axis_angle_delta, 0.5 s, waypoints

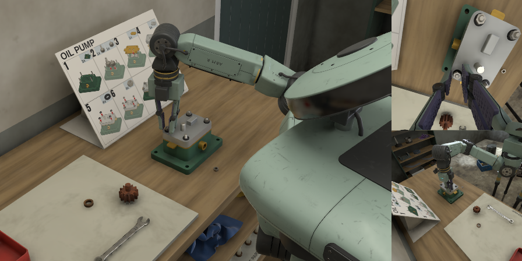R 704 -73 111, 0 0 -100, -83 -55 0, 19. Base. Camera -154 598 848, 61 -55 -57, -67 -75 1

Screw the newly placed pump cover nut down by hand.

position: 0.0 0.1 0.0; rotation: -0.01 0.00 1.00 64.0
base: 0.0 0.0 0.0
